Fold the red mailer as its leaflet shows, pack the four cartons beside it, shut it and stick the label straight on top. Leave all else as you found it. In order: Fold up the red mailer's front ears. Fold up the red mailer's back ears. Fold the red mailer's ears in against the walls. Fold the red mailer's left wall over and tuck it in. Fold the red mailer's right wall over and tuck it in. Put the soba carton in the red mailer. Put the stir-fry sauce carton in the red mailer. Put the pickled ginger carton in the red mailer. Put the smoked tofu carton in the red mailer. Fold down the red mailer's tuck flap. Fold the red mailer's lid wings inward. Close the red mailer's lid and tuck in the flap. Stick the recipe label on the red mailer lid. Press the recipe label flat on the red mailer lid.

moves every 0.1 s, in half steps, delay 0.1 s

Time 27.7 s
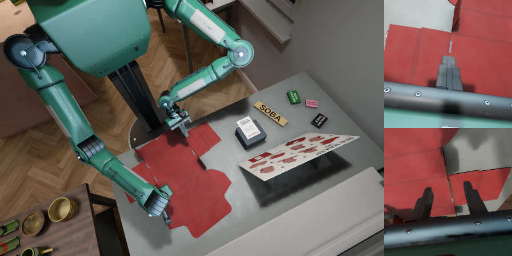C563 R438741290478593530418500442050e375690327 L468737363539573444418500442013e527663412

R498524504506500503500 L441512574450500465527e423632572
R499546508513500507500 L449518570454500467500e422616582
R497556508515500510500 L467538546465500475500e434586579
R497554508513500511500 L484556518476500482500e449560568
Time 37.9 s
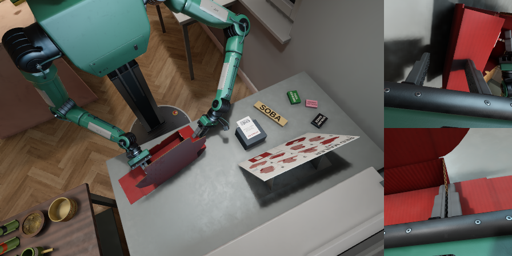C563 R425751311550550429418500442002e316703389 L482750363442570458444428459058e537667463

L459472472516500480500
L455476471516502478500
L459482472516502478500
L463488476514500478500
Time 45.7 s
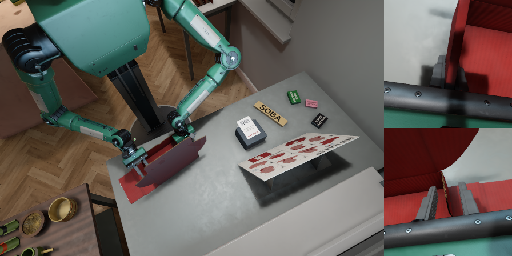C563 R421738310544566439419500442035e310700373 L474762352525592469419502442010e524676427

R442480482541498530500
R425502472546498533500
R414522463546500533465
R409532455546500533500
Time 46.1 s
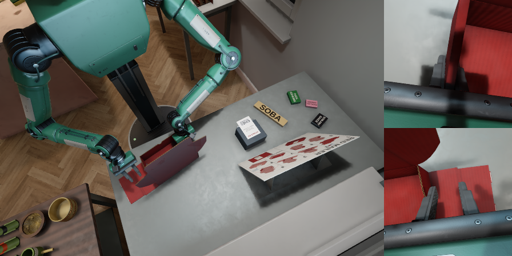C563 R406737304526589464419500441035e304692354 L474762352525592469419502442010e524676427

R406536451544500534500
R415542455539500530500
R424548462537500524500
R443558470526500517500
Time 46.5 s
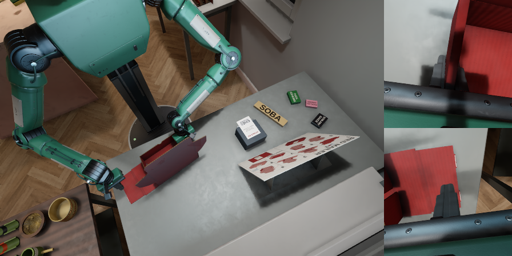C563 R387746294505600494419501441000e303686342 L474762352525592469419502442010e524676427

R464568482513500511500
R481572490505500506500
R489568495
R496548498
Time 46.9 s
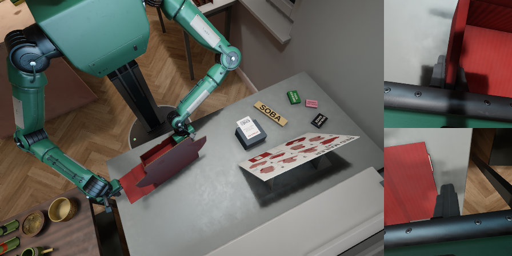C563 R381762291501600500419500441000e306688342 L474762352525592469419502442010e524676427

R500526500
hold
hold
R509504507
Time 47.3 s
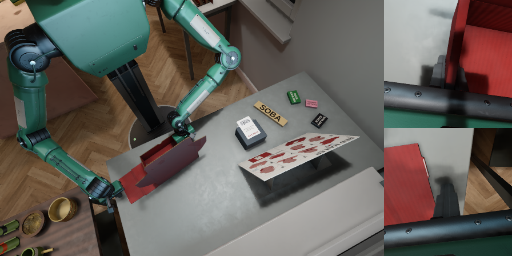C563 R381764291500600500419500441000e307688342 L474762352525592469419502442010e524676427

R517502512
R524498518
R524496518
R513490511
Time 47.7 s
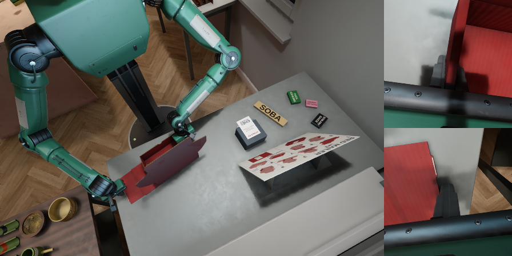C563 R384764293500600500419500441000e309690343 L474762352525592469419502442010e524676427

R505482506502500498500
R507472507507500491500
R511464509512500483500
R518460514517500474500
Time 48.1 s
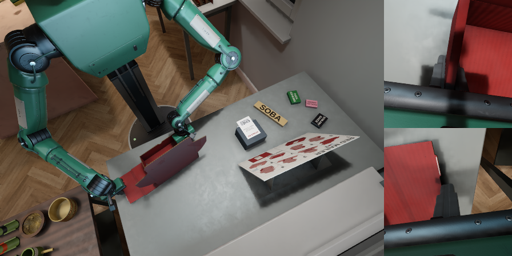C563 R385759293506600504419507442000e307688342 L474762352525592469419502442010e524676427

R526460521523498467500
R535476527528498463500
R542498532530500459500
R548524537530500459500
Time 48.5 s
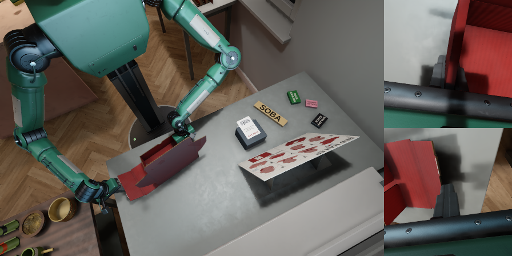C563 R390753298531592522425539446000e304688344 L474762352525592469419502442010e524676427

R546540533525500465500
R539530526519500474500
R539526530516500480500
R544518536514500482500
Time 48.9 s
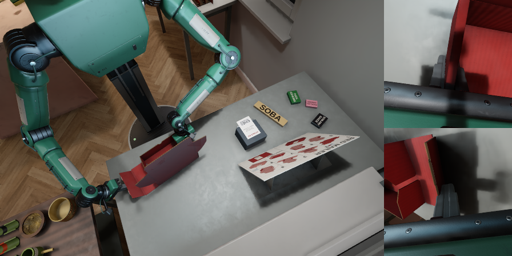C563 R395756301550579535436561453000e308692348 L474762352525592469419503442010e524676427

R551506541516500482500
R550496539514500482500
R526472515509500487540
R509478507503500494540
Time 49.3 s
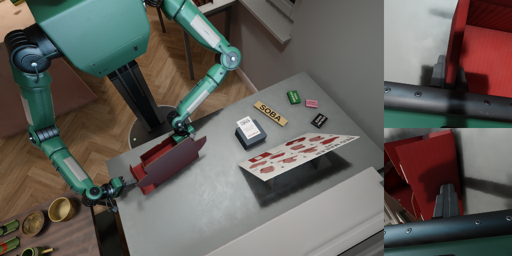C563 R403754307558569542444572460012e311695350 L474762352525592469419503441010e524676427

R502490504502500496540
R502496502500500498528
R502498502
hold
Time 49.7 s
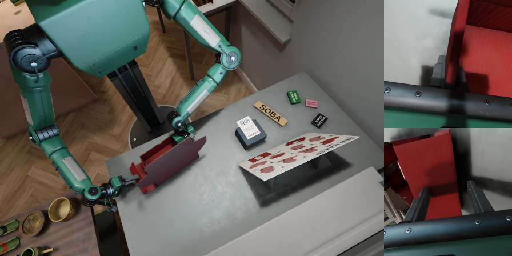C563 R404753307560568543445573460062e311695351 L474762352525592469419503442010e524676427

R504498504
R520494516
R535488527500500502496
R535482527497500506500
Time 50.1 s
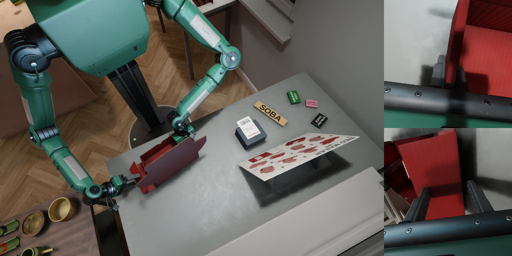C563 R407752310559568543445573460061e312695351 L474762352525592469419503442010e524676427

R531478523493500509500
R537474528491500513500
R544472534488500517500
R546476533486498520500
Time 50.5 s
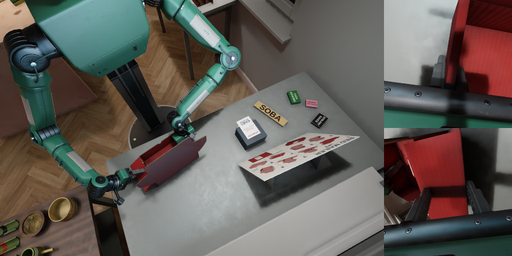C563 R414746315552577537437564455058e313695350 L474762352525592469419503442010e524676427

R544482532486498520500
R537490528486500518500
R531498523484502518500
R522504518480502520500
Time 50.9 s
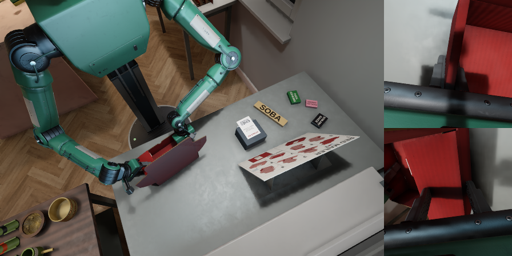C563 R422744320540588527429548449058e319697348 L474762352525592469419503442010e524676427

R515508512472502523500
R509512507464504526500
R506516503459504526500
R506518499460504522500
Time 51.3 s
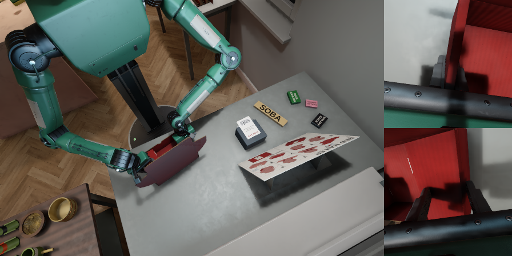C563 R424746322523597503421520442058e324699348 L474762352525592469419503442010e524676427

R506518495463504514500
R505522491470502505500
R505524491476502500500
R503526486477502494500
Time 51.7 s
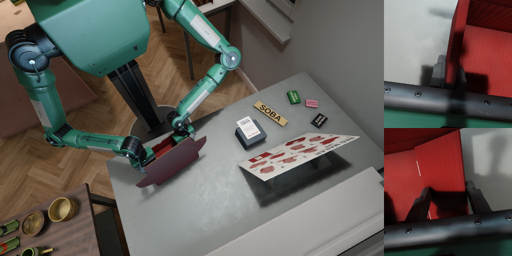C563 R425751321516596479419501441058e326701351 L474762352525592469419503442010e524676427

R498528482479500492489
R494526481481500494500
R492522483485500495481
R492520485490500497500
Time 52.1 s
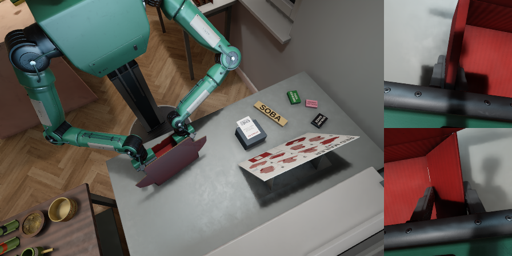C563 R424756317521592466419497441033e323700354 L474762352525592469419503442010e524676427

R495522488494500499490
R491522489496500502488
R491528489496500504490
R491534489496502504490
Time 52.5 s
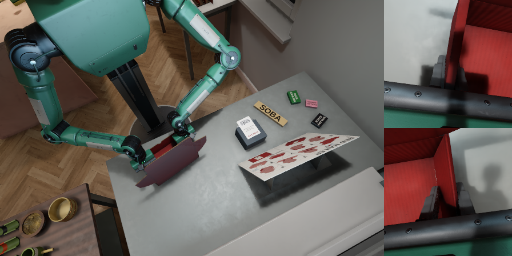C563 R424756316524590464420497441026e321700354 L474762352525592469419503442010e524676426

R491538489498502504490
R491540489499502506490
R491542489497502508490
R493542491499502508490
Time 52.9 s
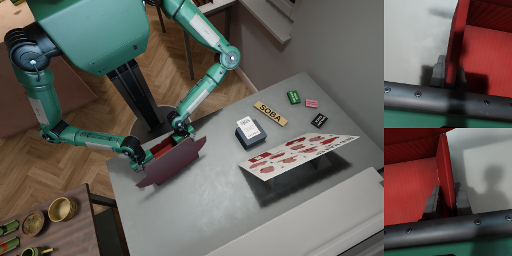C563 R423757316525590464419498441020e320700354 L474762352525592469419503442010e523676426

R493540491499502508490
R495540492497502508491
R495538492497500508491
R497538492499500508492
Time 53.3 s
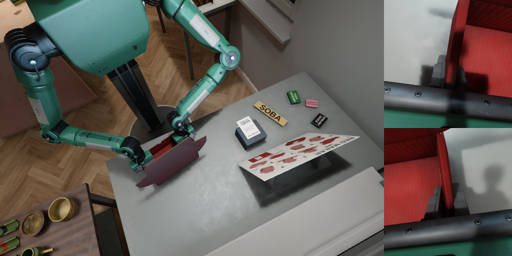C563 R423757315525590464419498441015e320700354 L474762352525592469419503442010e524676426

R497538494499502508497
R495550492
R493564493
R493560493499500508500
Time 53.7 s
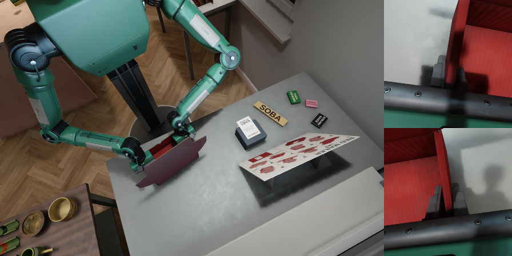C563 R423760315524590463419498441015e320700355 L474762352525592469419503441010e524676426

hold
hold
hold
hold
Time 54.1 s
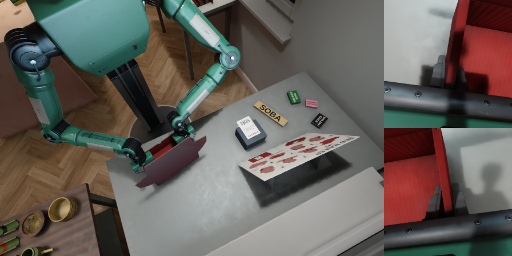C563 R422761315522590464419496441014e321700355 L474762352525592469419503441010e523676426

hold
R495526492498500502493
R495512492498500500493
R499508492496498500495
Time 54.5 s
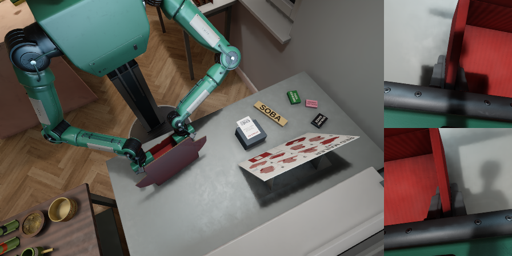C563 R422761315522591465419497442010e321700355 L474762352525592469419503441010e524676427

R497506492494498501495
R497506492494498503495
hold
hold
R499526492492498503508
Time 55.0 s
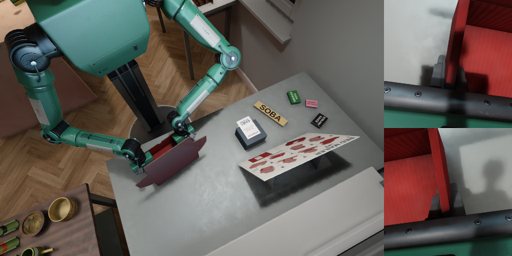C563 R422761315523591466419498442009e321700355 L474762352525592469419503441010e524676427

R499540494
R499544494
hold
R499544494494500503508
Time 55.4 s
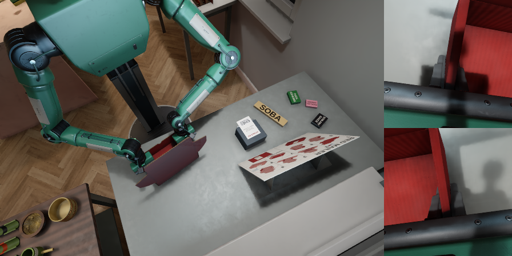C563 R422761315522591465419498441010e321700354 L474762352525592469419503441010e523676426

hold
hold
hold
hold
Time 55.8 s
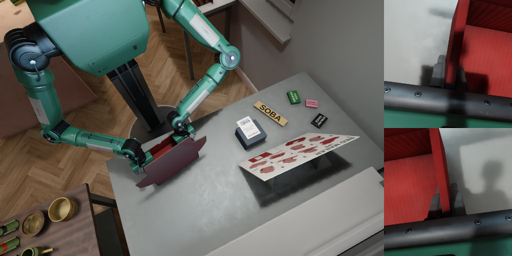C563 R422761315522591465419497441010e321700354 L474762352525592469419503441010e524676426

hold
hold
R499542494
hold
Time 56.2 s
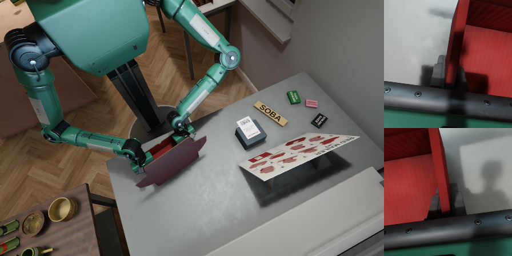C563 R422761315522591465419497441010e321700355 L474762352525592469419503441010e524676426

hold
hold
hold
hold
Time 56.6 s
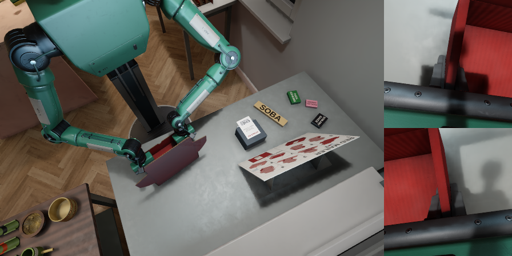C563 R422762315522591465419497441010e321700355 L474762352525592469419503441010e524676426

hold
hold
hold
R497544494494500501509
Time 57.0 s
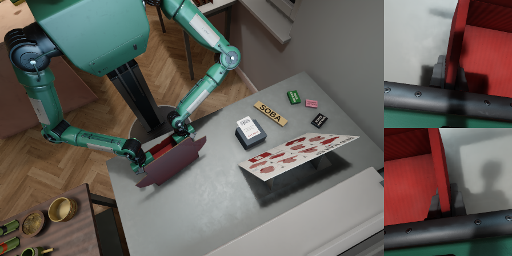C563 R422762315522591465419497441010e321700355 L474762352525592469419503441010e524676426

R496548496
hold
hold
hold
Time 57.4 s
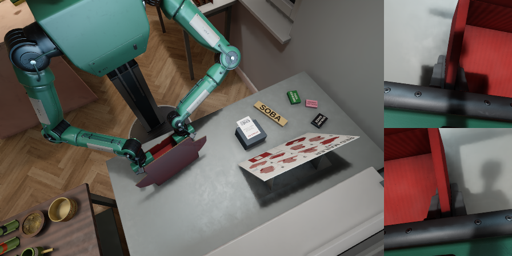C563 R422762315522591465419497441011e322700355 L474762352525592469419503441010e524676426

hold
hold
R497522494492500501520 L506506499497500492520
R496498496 L504494500
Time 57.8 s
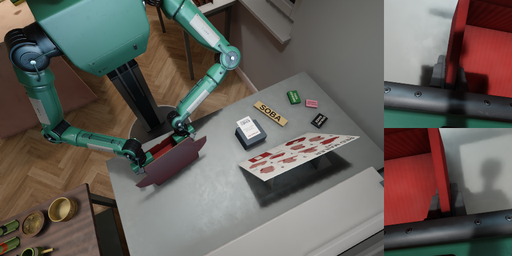C563 R422762315521592466419497441011e322701354 L474762352525592469419503441010e524676427

R494474501492500497500 L501472506
R491448511 L491448511
R486424524498500496500e473484495 L480422520496500498500e518478502
R485410528 L479410526e522472502
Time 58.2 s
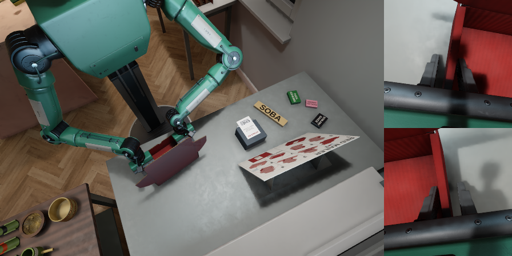C563 R420754316522591464419496441031e317699355 L474754353527591468419504441030e527674428

R485406528500500498500 L479406526498500502500e520474502
R481410526502500498500 L485410526e523474504
R460434522504506498500 L519436532502498504500e533468525
R436460519504512500500 L556464538505498506500e546460554
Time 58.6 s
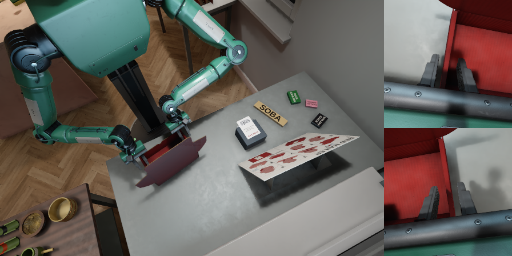C563 R416734322524591465419498442031e311696354 L470733359526591467419502441030e533667430

R415482517504518502500 L587488545507496507500e554450575
R403494514504520502500 L606500549509496507536e553442587
R399500513504522502500 L610506549509496509500e546440592
R397502513504522502500 L612504549509496509500e537440589
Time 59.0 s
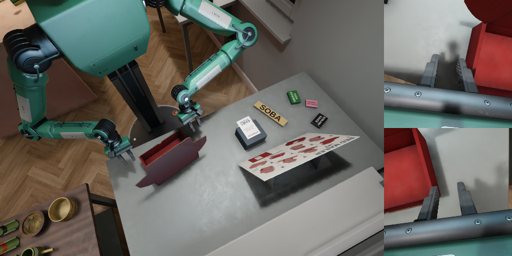C563 R397730325518592465412500453031e294686359 L490731369522594473421501439047e544655449

R395502513504522502500 L612504549509496507500e531440583
R395500513502522502500 L610504549509496507500
R397500513502522502500 L608504549509496509500
R399500513504522502500 L612504549509496509500
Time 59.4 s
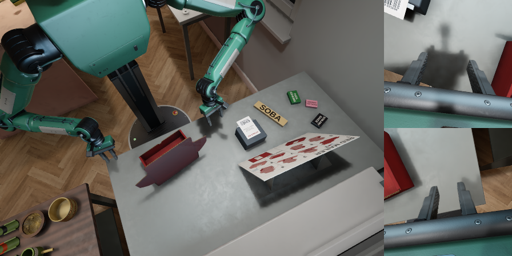C563 R375730328512593465405500468031e275670365 L515732379516597480423500437066e549643467

R415500513504520502500 L611502547509496507500
R435500509502516502500 L611502547511496507500e505458544
R464500504 L608504549511496507500e504462536
R488500501500502500500 L610502549509496507500
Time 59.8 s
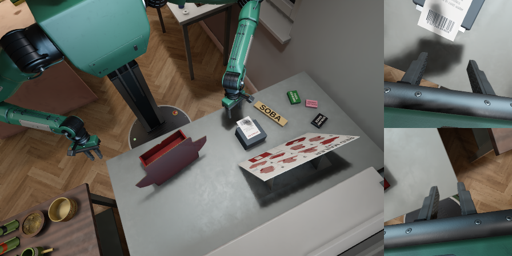C563 R358730330507594466402500481031e266657368 L539732390510599488424500434066e550634478

R498500502 L610502549509496507500
L607502547509496507500
L608502549509496507500
L605502547509496507500
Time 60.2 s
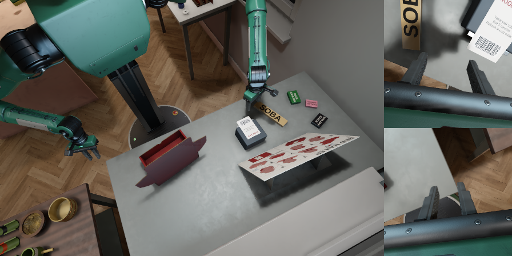C563 R358729330507594466402500481031e266656368 L564733400505600494427499432066e550630482

L589500541509496507500e503496490
L568500531507498505500
L538498516
hold
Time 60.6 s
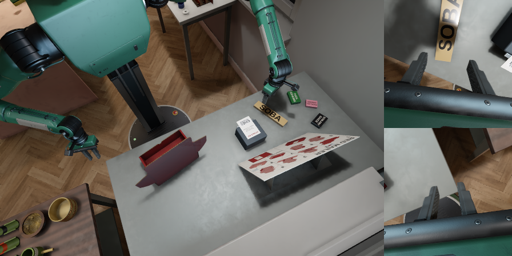C563 R358730330507594466402500481031e266656368 L582733408499600500428499430066e550630481

hold
hold
R498500500
hold
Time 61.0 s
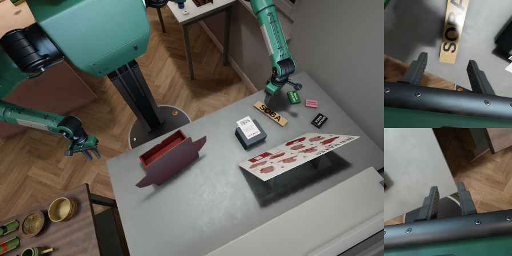C563 R358730330507594466402500481031e266656368 L582733409500600500428500431066e550630481

R498502500 L498500500
hold
R498500500
L498498500
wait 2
L505526491500498500497
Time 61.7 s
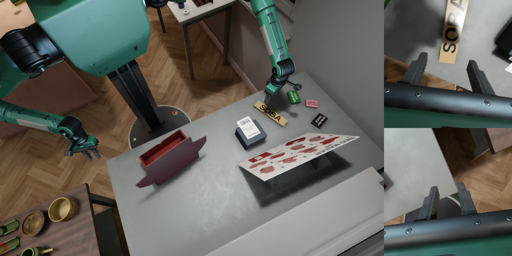C563 R358730330507594466402500481031e266656368 L582734408500600500428500431066e550630481

L512556479
R498500500 L517580470
L519590468
L514584478500498498500e493550434
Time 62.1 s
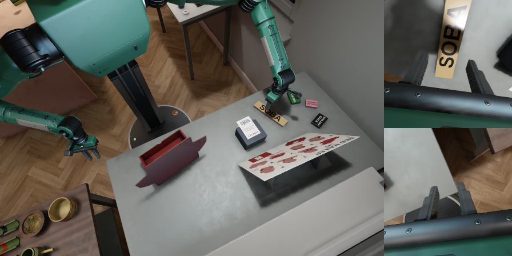C563 R358730329507594466402500481031e266656368 L586750402499600500429499430063e549641469

L507572489500498498497e491544449
L502550496
L498536500500500498497
L500516502
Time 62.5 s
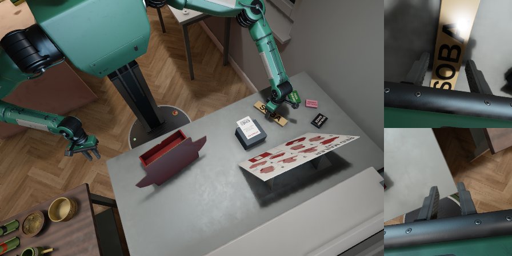C563 R358730330507594466402500481031e266656368 L587762401500600500429500429057e547648461

L498504500500500500497
hold
L498498500500500500497
hold
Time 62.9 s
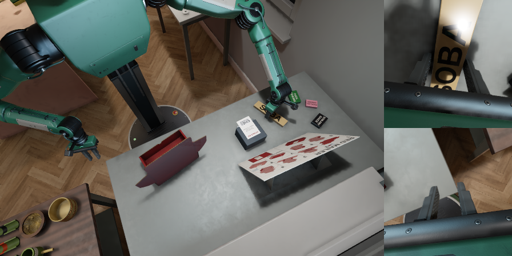C563 R357730330507594466402500481031e266656368 L587763401500600500429500429051e547649460

L500498502500500500497
hold
L498498500500500500497
hold
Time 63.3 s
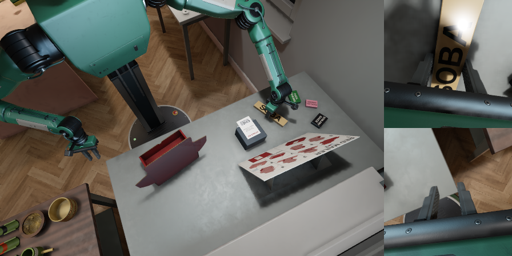C563 R357730330507594466402500481031e266656368 L587763401500600500429500429045e547649460

L498498500500500498497
hold
hold
L498470502
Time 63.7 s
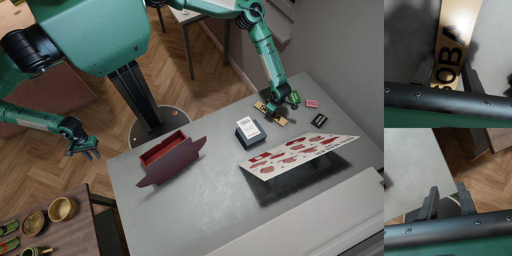C563 R357730330507594466402500481031e266656368 L587763401500600500429501429044e547649460

L494442501
L476424499500494500500
L447420495500486500500
L417426491500478500500e509452543
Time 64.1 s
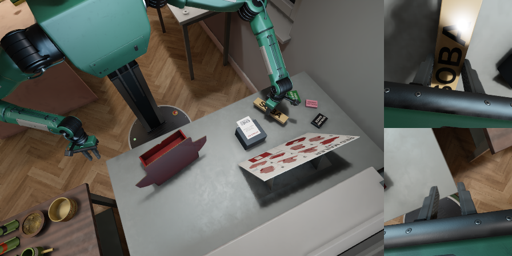C563 R358730330507594466402500481031e266656368 L581749400501600500433501426044e550640469

L394438489500472502500e506462534
L386444488500470502500
L386444488500470500500
L386446486500468500500
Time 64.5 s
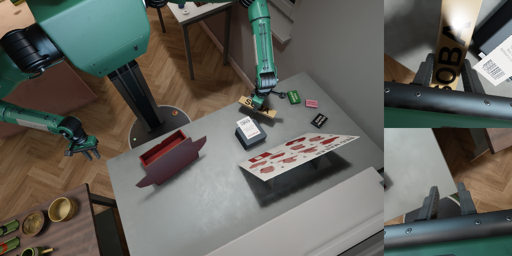C563 R357730329507594466402500481031e266656368 L558736397501600500451501413044e550633476

L386448484500468502500
L386454482500470502500
L387464478500470502500e503506476
L388474469500470500500e504516457
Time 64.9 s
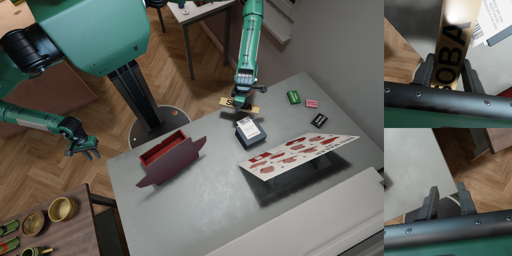C563 R357730330507594466402500481031e266656368 L533727393500600500473500404044e551633475

L389482461500470500500e500530444
L387494455500470502500e497540430
L388504451500468502500e492546418
L390512445500468500500e485554409
